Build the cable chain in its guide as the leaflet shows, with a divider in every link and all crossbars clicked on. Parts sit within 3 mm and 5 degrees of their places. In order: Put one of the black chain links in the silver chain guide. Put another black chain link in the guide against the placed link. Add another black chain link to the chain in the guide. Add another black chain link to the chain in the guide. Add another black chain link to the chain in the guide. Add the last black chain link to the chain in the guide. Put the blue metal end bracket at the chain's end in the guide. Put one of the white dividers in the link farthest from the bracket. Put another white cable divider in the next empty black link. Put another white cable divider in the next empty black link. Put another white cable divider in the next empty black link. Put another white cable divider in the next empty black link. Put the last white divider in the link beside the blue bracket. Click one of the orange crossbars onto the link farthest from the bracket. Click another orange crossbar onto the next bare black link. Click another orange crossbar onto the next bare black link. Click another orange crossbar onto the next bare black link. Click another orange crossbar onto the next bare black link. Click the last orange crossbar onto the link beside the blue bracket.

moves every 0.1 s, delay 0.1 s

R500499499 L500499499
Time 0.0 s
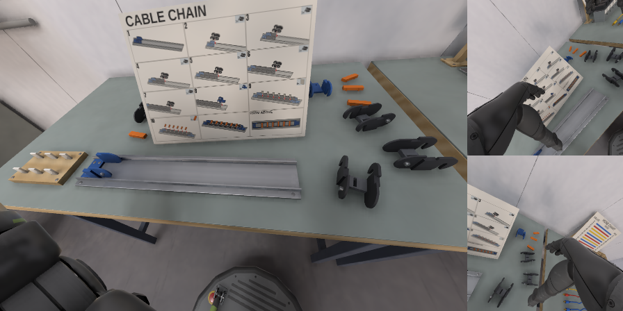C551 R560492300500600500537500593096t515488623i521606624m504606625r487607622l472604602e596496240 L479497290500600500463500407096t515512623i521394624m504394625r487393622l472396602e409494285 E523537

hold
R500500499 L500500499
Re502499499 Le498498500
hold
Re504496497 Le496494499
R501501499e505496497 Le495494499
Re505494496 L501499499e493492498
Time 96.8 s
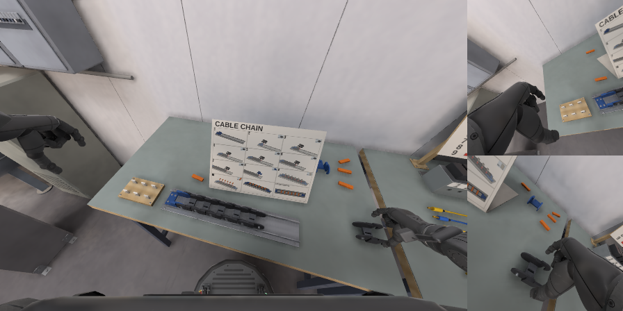C548 R625639295500600500519500598053t515500624i515594626m507544574r490540566l478539560e631559200 L401571314500600501502501400049t515497624i515410625m506457574r490460566l479461560e365553227 E500548

R500515501t500506500i500496500
R500512501t500506500i500496500
R500508501t500505500i500496500
R500505500t500505500i500496500
R500502501t500505500i500496500
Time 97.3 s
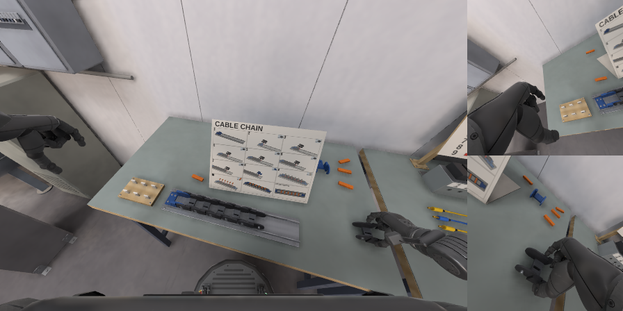C548 R625647295500600500520500598041t515509624i515587626m507544574r490540566l478539560e632562203 L401571314500600501502501400049t515497624i515410625m506457574r490460566l479461560e365553227 E500548

Rt500504500i500496500
Rt500503500i500496500
Rt500503500i500496500
Rt500504500i500495500
Rt501517498i501483498m500500498r500500498l501501498
Rt502529494i503471494m500500497r500500497
Rt502533492i503468493m500500497l501501497
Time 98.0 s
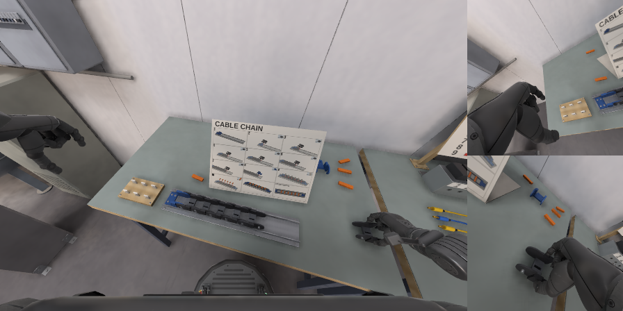C548 R625648295500600500520500598033t515514624i515581625m507544572r490540564l479540558e632562203 L401571314500600501502501400049t515497624i515410625m506457574r490460566l479461560e365553227 E500548

Rt502534491i503467492m500500497r500500497
Rt503534491m500500497r500500497l500500498
R500497501m500500497l500500498e498502497
R500493501i504466492m500500497r500500497l500500498
R499488501
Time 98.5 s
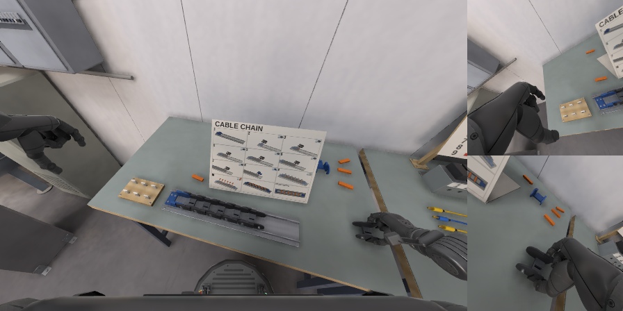C548 R625647295500600500520500598033t515515624i515581625m507544568r490540561l479540555e632563203 L401571314500600501502501400049t515497624i515410625m506457574r490460566l479461560e365553227 E500548

R500484500m500500497r500501497l500501498
R500478500
R500473501m500500497l500501498
R500472501r499501498l500501498
R499474501e496493491
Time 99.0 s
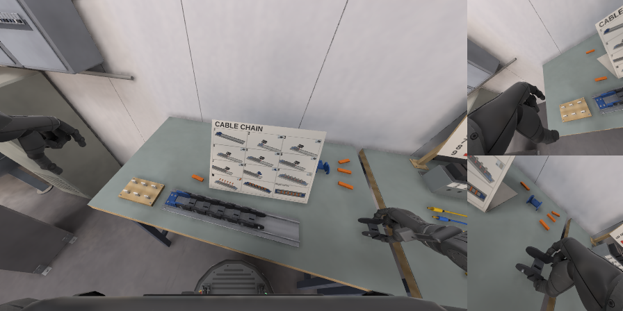C548 R625635295500600500520500598033t515515624i515581625m507544564r490541557l478541552e631557200 L401571314500600501502501400049t515497624i515410625m506457574r490460566l479461560e365553227 E500548

R499480501m500501499r500501499
R500487502
R500494502r500502499
hold
hold
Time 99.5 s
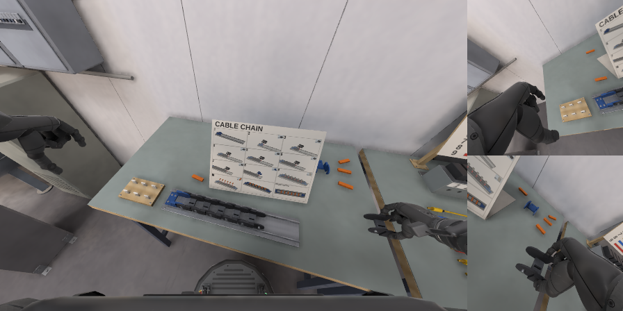C548 R624630295500600500520500598033t515515624i515581625m507545563r490543556l478542551e630556198 L401571314500600501502501400049t515497624i515410625m506457574r490460566l479461560e365553227 E500548

hold
R500498507500503500500
R498496515500507500500
R495494524500512500500
R492493529500516500500
R487492532500522500500e515510543
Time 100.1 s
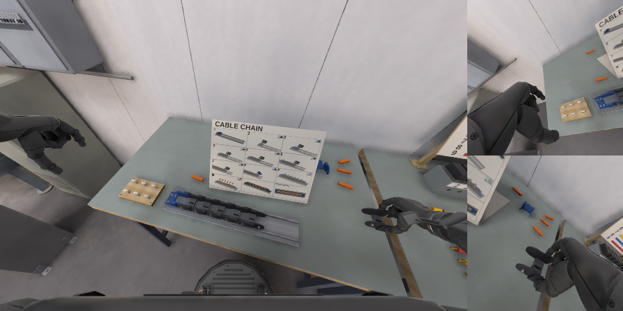C548 R623628301499600500532500595033t515515624i515581625m507545563r490543555l478542551e634559207 L401571314500600501502501400049t515497624i515410625m506457574r490460566l479461560e365553227 E500548

R482492533500527500500e517502556
R477492529500530499500e517487569
R473494523500530499500e511480577
R470497516500530500500
R468498511500531501500
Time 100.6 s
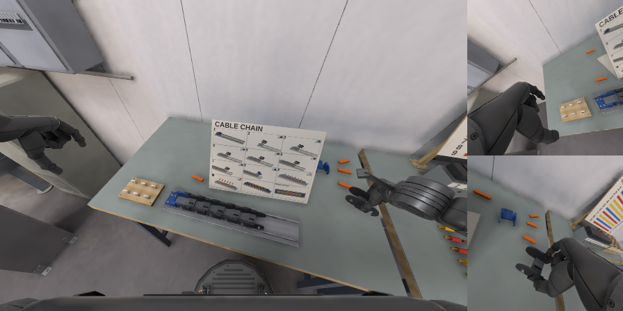C548 R612625315500600500573500569033t515515624i515581625m507545563r490543555l478542551e640554240 L401571314500600501502501400049t515497624i515410625m506457574r490460566l479461560e365553226 E500548

R467500506500532500500
R468500503499532500500
R469501500499531500500
R470502497499531501500
R471503495500532501500
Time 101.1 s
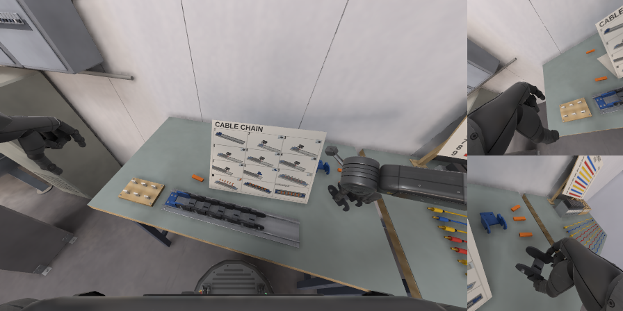C548 R597625317500600501597500525033t515515624i515581625m507545563r490543555l478542551e634551268 L401571313500600501502501400049t515497624i515410625m506457574r490460566l479461560e365553226 E500548

R471503494500532501500e476504541
R470503494499532501500e475498538 Le500500501
R471502494499532501500e475493533
R472502494500532501500e477496527
R471502493500532501500e480501522
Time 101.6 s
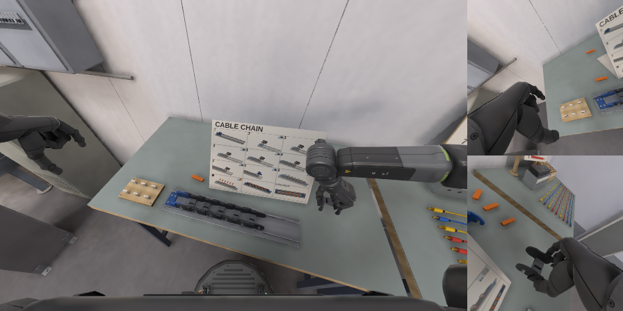C548 R581626313500600501593500464033t515515624i515581625m507545563r490543555l478542551e619550292 L401571314500600501502501400049t515497624i515410625m506457574r490460566l479461560e365553226 E500548

R471503493499532501500e483506518
R471503494499531501500e485506515
R471503494500531501500
R470502493500531501500
R469502493500531501500
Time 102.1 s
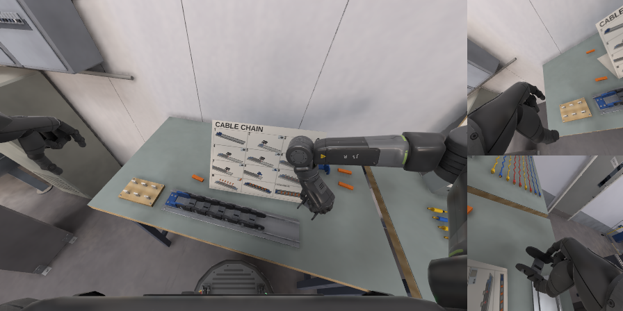C548 R565628310501600501560500420033t515515624i515581625m507545563r490543555l478542551e611553299 L401571314500600501502501400049t515497624i515410625m506457574r490460566l479461560e365553226 E500548

R469503493500531501500
R468503493500531500500
R466503493500530501500
R465503493501528501500
R466504492501526501500
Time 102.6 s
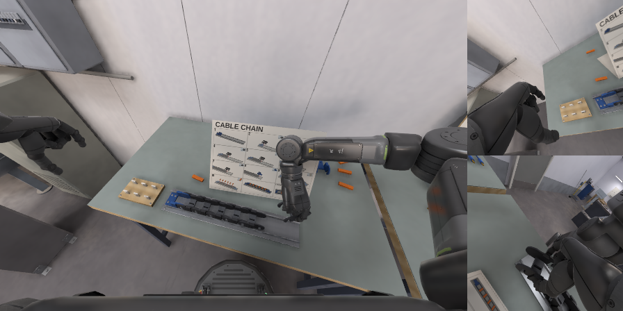C548 R548630306502600500510500401033t515515624i515581625m507545563r490543555l478542551e607558302 L401571313500600500502500400049t515497624i515410625m506457574r490460566l479461560e365553226 E500548

R470504493500522501500
R474503494500517501500
R479503495500512501500
R485503496501508501500
R492504498501505501500
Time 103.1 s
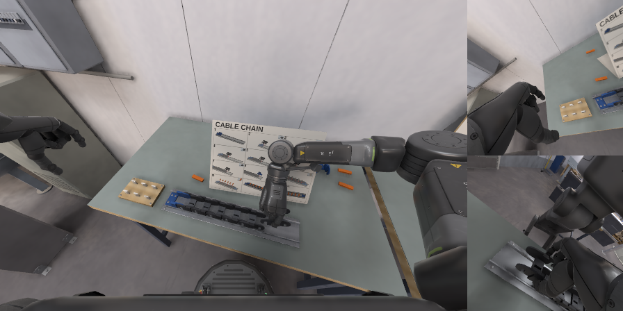C548 R534632303502600500478500402033t515515624i515581625m507545563r490543555l478542551e603561304 L401571313500600500502500400049t515497624i515410625m506457574r490460566l479461560e366553226 E500548

R498504499
Re499498501
R501501500
R500500500500500500500
hold
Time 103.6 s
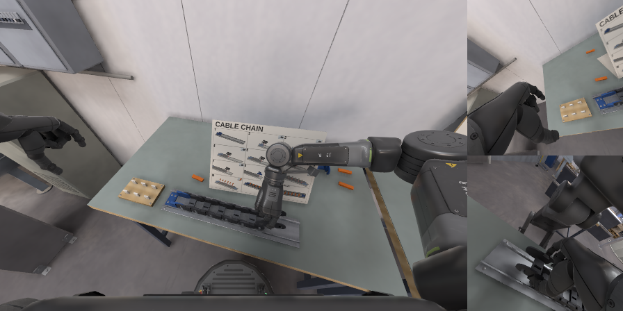C548 R532633302501600501475501403033t515515624i515581625m507545563r490543555l478542551e603561304 L401571313500600500502500400049t515497624i515410625m506457574r490460566l479461560e365553226 E500548

hold
hold
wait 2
R502499499
hold
R502499499
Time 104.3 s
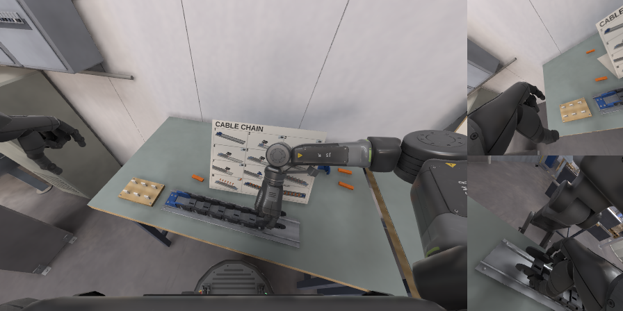C548 R533633302501600500475501403033t515515624i515581625m507545563r490543555l478542551e603561305 L401571313500600500502500400049t515497624i515410625m506457574r490460566l479461560e366553226 E500548

hold
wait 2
R501504500
R501508500
R501511500
R501511499
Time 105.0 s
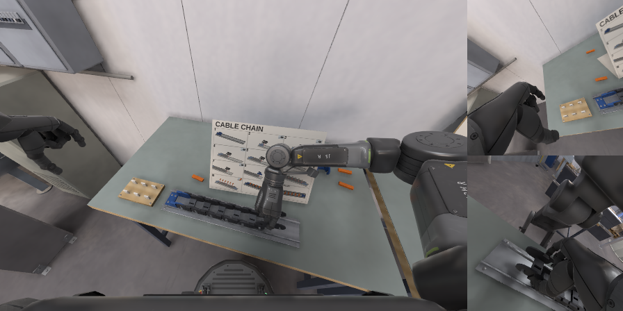C548 R533635302501600501475501403033t515515624i515581625m507545563r490543555l478542551e603562304 L401571313500600500502501400049t515497624i515410625m506457574r490460566l479461560e366553226 E500548

R501512499
R501512500
R501513500
R501512500
R501511500
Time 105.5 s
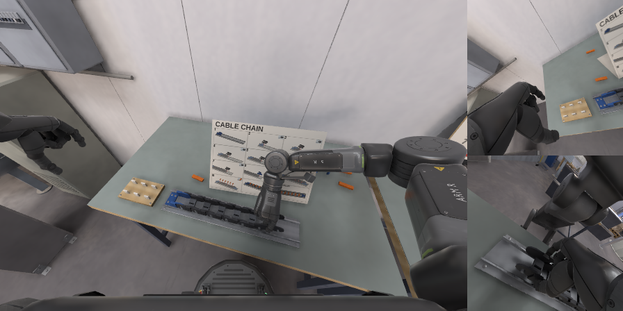C548 R533641302501600500475501403033t515515624i515581625m507545563r490543555l478542551e602565305 L401571313500600500502500400049t515497624i515410625m506457574r490460566l479461560e366553226 E500548

R501510500
R501509499
R501506499
R501503500
hold
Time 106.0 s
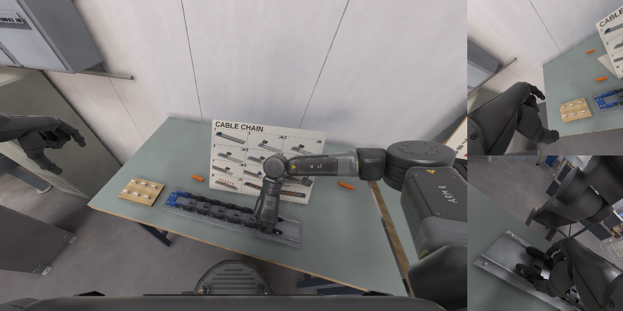C548 R533647302501600500475501403033t515515624i515581625m507545563r490543555l478542551e601568305 L401571313500600500502500400049t515497624i515410625m506457574r490460566l479461560e366553226 E500548

hold
Rt500517497i501482498
Rt500501500i500500501
Rt500499500i500501500
Rt500499500i500501500
Rt500498500i500501500
Rt500498500i500502500
Rt500489500i500508500m500499504r500498504l501498502
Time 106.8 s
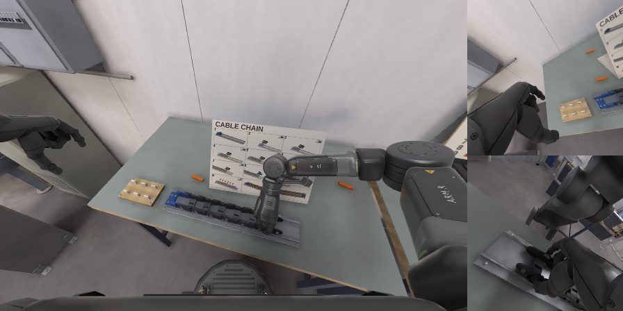C548 R533647302501600501475501403038t515512624i515585626m507545563r490543555l478542551e601568305 L401571313500600500502500400049t515497624i515410625m506457574r490460566l479461560e366553226 E500548

Rt500486500i500513500m500499506l500499503
Rt500486500i500513500m500500506r500498507l501498506
Ri500506500m500500506r500500504l500500504
Ri500500499m500500505r500500503l500500502
Ri500498500m500499504r500500502l500500502
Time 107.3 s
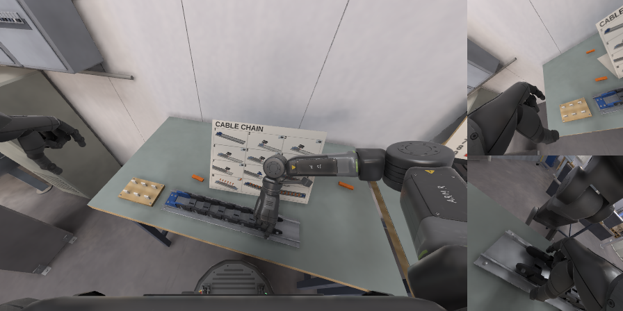C548 R533647302501600501475501403060t515496624i515599626m507544571r490541562l478540557e601568305 L401571313500600500502500400049t515497624i515410625m506457574r490460566l479461560e366553226 E500548

Rr500500502
R501498500r500500502
R501494500r500500502l500500501
R501487500
R505481501500501500500r500499501
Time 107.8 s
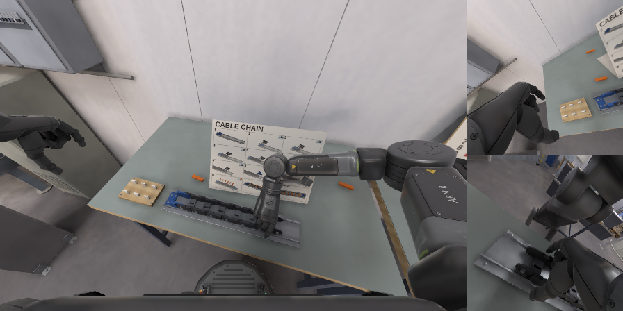C548 R533645302501600500475501403059t515496624i515598626m507543574r490541565l478540559e601567304 L401571313500600500502500400049t515497624i515410625m506457574r490460566l479461560e366553226 E500548

R513476505l501499501
R527477510500504500500
R542482516500510501500
R552488519501515503500
R554490520501519503500
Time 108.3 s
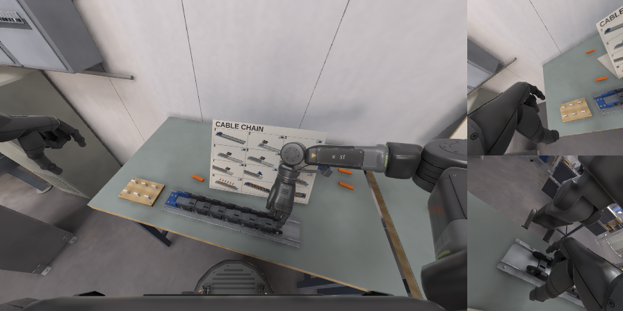C548 R548635308500600501463501407059t515496624i515598626m507543574r490540566l479539560e616561295 L401571313500600500502500400049t515497624i515410625m506457574r490460566l479461560e366553226 E500548

R552491519501520503500
R549492518502522503500e528492464
R548493518503523503500e525492464
R546493518503524503500e521493466
R545494519503524503500
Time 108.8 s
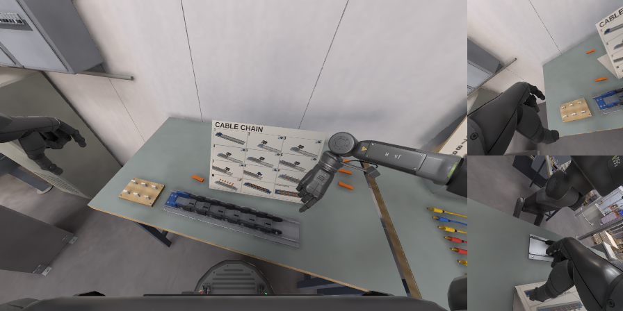C548 R573631319495600506430500429059t515496624i515598626m507543574r490540566l479539560e630557276 L401571313500600500502500400049t515497624i515410625m506457574r490460566l479461560e365553226 E500548

R545494520503525502500
R543495522503525502500
R541496525504524502500
R538498530504524502500
R535500534504524501500
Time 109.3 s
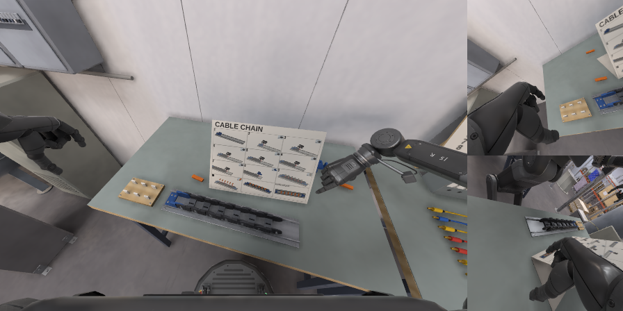C548 R595629332495599514406500466059t515496624i515598626m507543574r490540566l479539560e634557267 L401571314500600501502501400049t515497624i515410625m506457574r490460566l479461560e365553226 E500548

R529502539504523500500
R522504545504522500500
R514507548504521500500
R508510547504519500500
R504510544503515499500
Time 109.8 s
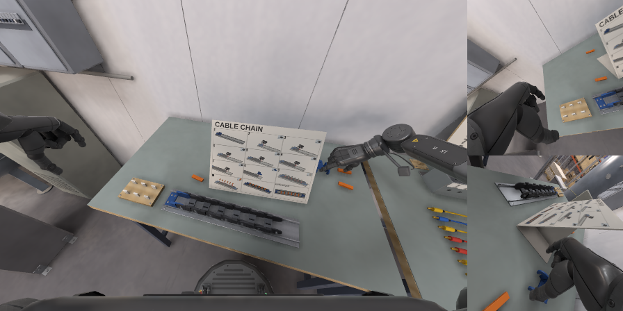C548 R605631352500598520400500502059t515496624i515598626m507543574r490540566l479539560e632559272 L401571314500600501502501400049t515497624i515410625m506457574r490460566l479461560e365553226 E500548

R502509539503511499500e484506526
R500508532502507499500e483505525
R500506523501504499500
R500506514
R500505507
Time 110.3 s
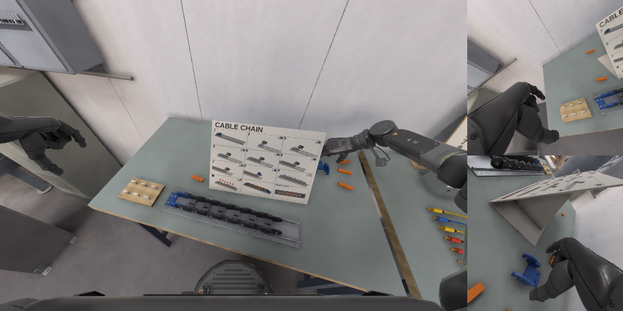C548 R607637369504597523401500517059t515496624i515598626m507543574r490540566l479539560e622564286 L401572313500600500502501400049t515497624i515410625m506457574r490460566l479461560e365553225 E500548

R500503502501500500500
R500501500
R501501499
hold
hold
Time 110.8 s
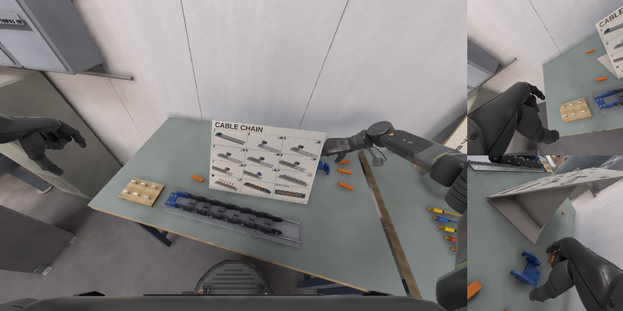C548 R607638370504597523401500517059t515496624i515598626m507543574r490540566l479539560e622565287 L401572313500600500502500400049t515497624i515410625m506457574r490460566l479461560e365553226 E500548

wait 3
R499499499
hold
hold
R500499500
hold
hold
R500506500t500505500i500496500
R500513500
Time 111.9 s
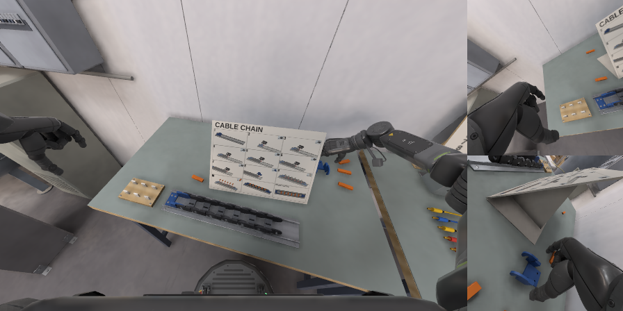C548 R606639370504597523401500517058t515497624i515596626m507543574r490540566l479539560e621565287 L401572314500600500502500400049t515497624i515410625m506457574r490460566l479461560e365553226 E500548

R500518499500499500500t500505500i500496500
R500518499501499500500t500505500i500497500
R500515499t500505500i500496500
R500511500t500505500
R500508500t500504500i500497500
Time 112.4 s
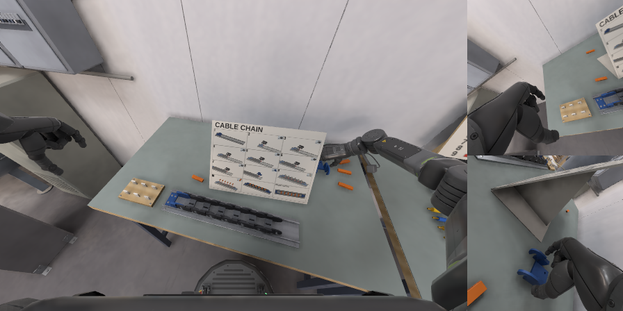C548 R606646370504597524401500516047t515505624i515590626m507543574r490540566l479539560e619569288 L401572313500600500502500400049t515497624i515410625m506457574r490460566l479461560e365553225 E500548

R500505500t500504500i500496500
Rt500504500
R500500499t500504500i500496500
Rt500504500i500496500
Ri500496500
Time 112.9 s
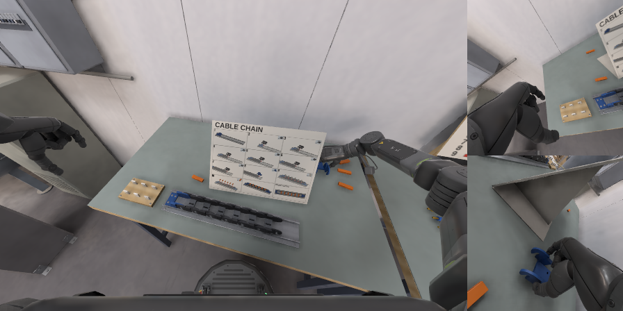C548 R606649370504597524401500516039t515510624i515584626m507543574r490540566l479539560e618571289 L401572313500600500502500400049t515497624i515410625m506457574r490460566l479461560e365553226 E500548

Rt500504500i500496500
Rt500499500i500496500
Rt500504500i500496500
Rt501517498i502483498m500500498r500500498l500501498
Rt502530494i503473494m500500497r500500497l500500497
Rt502533492i503469492m500500497l501500497
Rt502535491i503467491m500500497r500500497l501500497
Rm500500497r500500497
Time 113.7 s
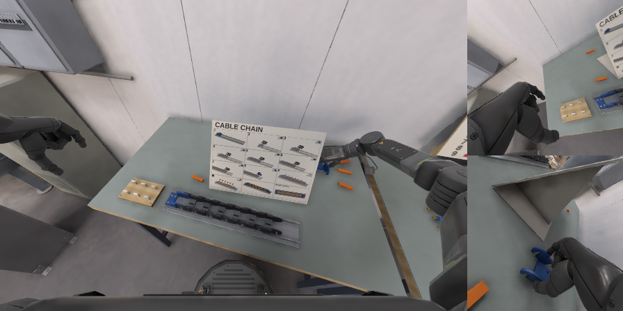C548 R606649370504597524401500516033t515514624i515580625m507543571r490540563l479539557e618571289 L401572313500600500502500400049t515497624i515410625m506457574r490460566l479461560e365553226 E500548

R500496500m500500497l500500498
R500492500m500500497r500500497l500500498
R500487500
R500483499t503534491m500500497r500501497l500501498
R500477499
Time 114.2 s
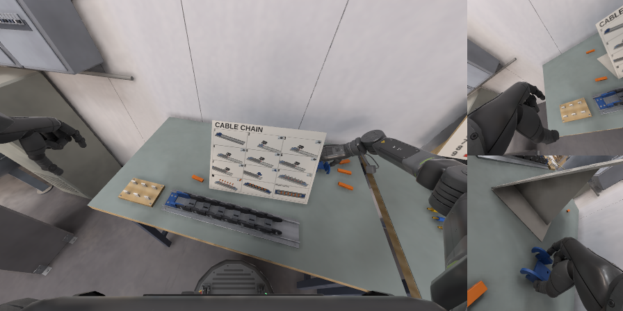C548 R606645370504597524401500516033t515514624i515580625m507543566r490540559l479539553e620568287 L401572313500600500502500400049t515497624i515410625m506457574r490460566l479461560e365553225 E500548

R500473499
R500471500i503466491m500501498r499501499l500501499
R500473500
R500479500
R500486499m500501499r500501499l500501499
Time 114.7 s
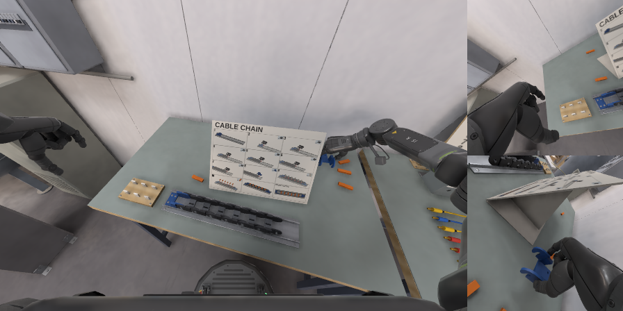C548 R606632370504597524401500516033t516514624i513580625m507544563r490541557l478541552e623562285 L401572314500600500502500400049t515497624i515410625m506457574r490460566l479461560e365553226 E500548

R500493499
hold
hold
Rt501534491r500501499 B499500499
B494501490
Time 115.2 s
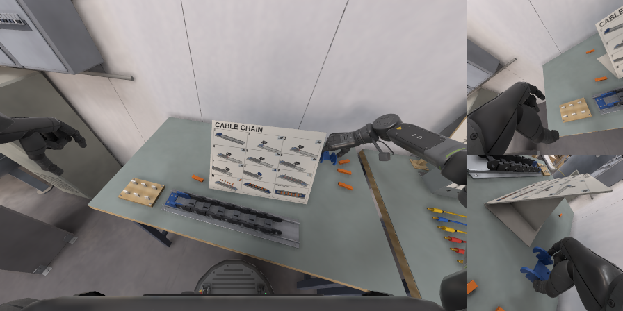C548 R606630370504597524401500516034t516514624i513580625m507545562r490542556l478542551e624561285 L401572313500600500502500400049t515497624i515410625m506457574r490460566l479461560e365553226 E500548

B486503473
B476506456
B470508444
Rt500534491 B467508440
B469507443
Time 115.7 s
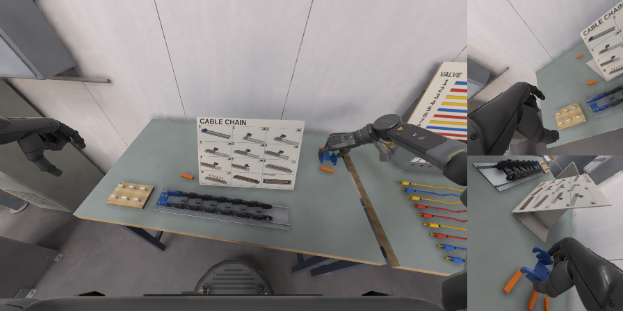C548 R607630369504597524401500516034t516514624i513580625m507545562r490543556l478542551e624561284 L401571313500600501502501400049t515497624i515410625m506457574r490460566l479461560e365554225 E500548

B474506453
B483504469
B494502487
hold
hold
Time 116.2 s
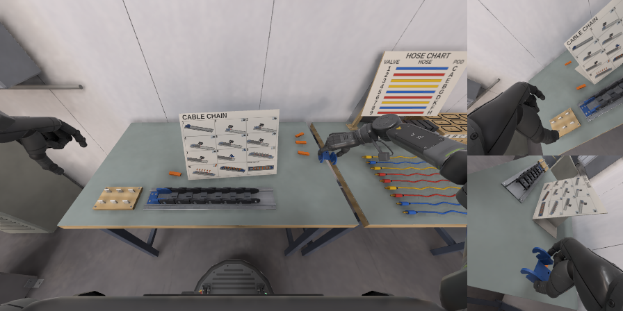C548 R606630371504597525401500516034t514514624i513580625m507545562r490543556l478542551e624561286 L401572314500600501502501400049t515497624i515410625m506457574r490460566l479461560e365553228 E500548

hold
hold
hold
hold
hold
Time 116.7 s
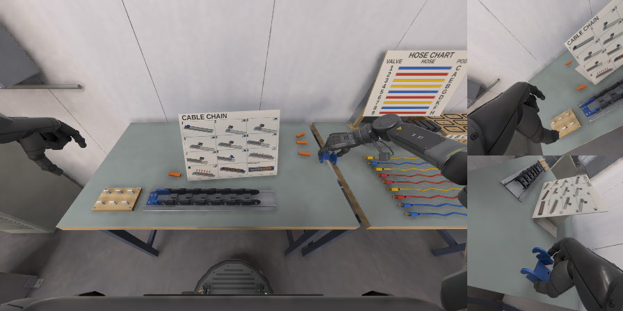C548 R606630370504597524401500516034t514514624i513580625m507545562r490543556l478542551e624561285 L401572314500600501502501400049t515497624i515410625m506457574r490460566l479461560e365553226 E500548

hold
hold
R499499499500499500500
R496498497500496500500
R492498494500491500500
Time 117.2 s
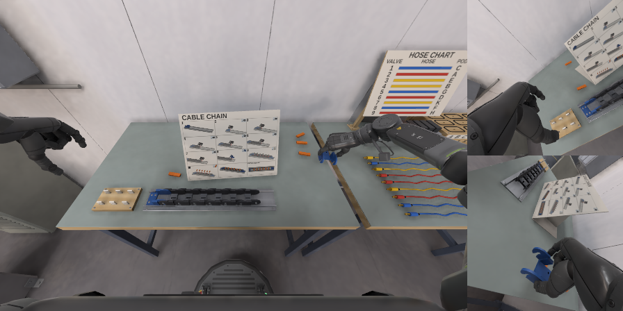C548 R606630369504597524401500515034t514514624i513580625m507545562r490543556l478542551e624561285 L401572313500600500502500400049t515497624i515410625m506457574r490460566l479461560e365553225 E500548

R487498492500486500500t500534491i506466491
R483498490500480500500
R480497489500474500500
R479497489500470500500
R479497489500468500500t506534492
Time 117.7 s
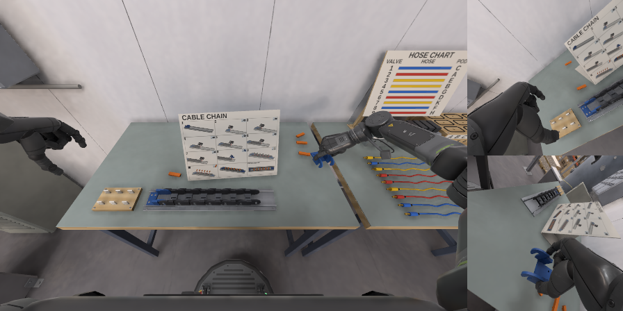C548 R597629364494597524403500476033t510514624i517580626m507545562r490543556l478542551e620562289 L401572313500600500502500400049t515497624i515410625m506457574r490460566l479461560e365553226 E500548

R480497489500467500500
R481497490500467500500
R482498490500467500500
R483498491500467500500t506534491i502467491
R484497491500467499500
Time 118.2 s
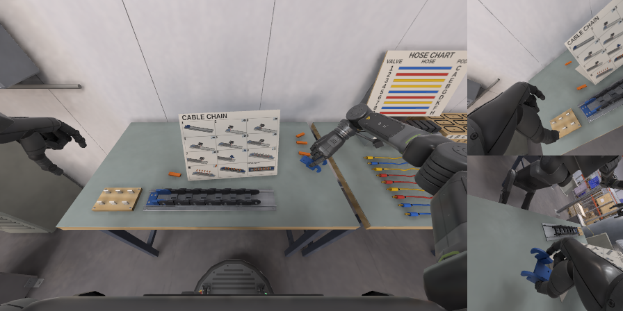C548 R587629359481597517433500425034t512514624i517580626m507545562r490543556l478542551e610563299 L401572313500600500502500400049t515497624i515410625m506457574r490460566l479461560e365553225 E500548

R484497492500467499500
R484498491500467500500t506534491
R484498492500467500500
R485498492500467500500
R485498492500467500500
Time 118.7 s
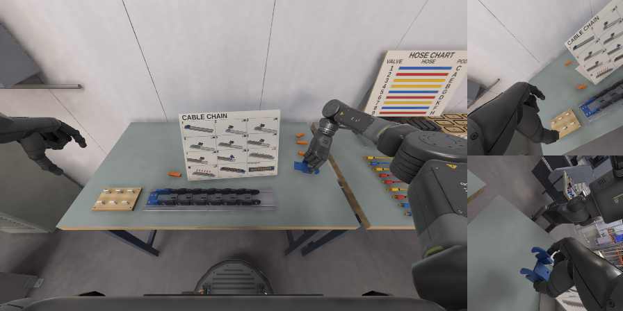C548 R578628354475597504487501401034t516514624i516580625m507545562r490543556l478542551e601561305 L401572313500600500502500400049t515497624i515410625m506457574r490460566l479461560e365553225 E500548

R485498492500467500500e485493511
R485497492500467500500e487491509
R485497493500467500500e487488508
R485498492500467500500e487487509
R485498493500467500500e487482507
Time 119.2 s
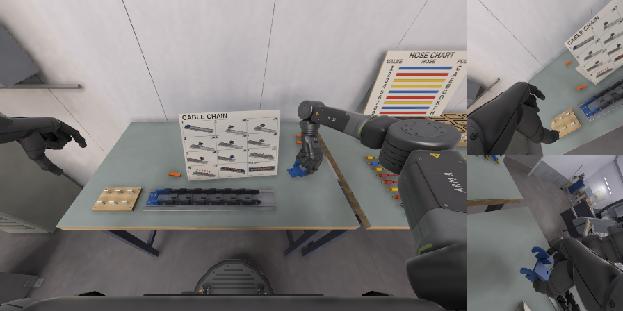C548 R570627350477597489545501411034t516514624i515580625m507545562r490543556l478542551e594556310 L401572313500600500502500400049t515497624i515410625m506457574r490460566l479461560e365553225 E500548

R486498492500468500500e489482506
R485498492500467500500e490486505
R485498492500467500500e492488503
R485497492500467500500
R485497492500467500500
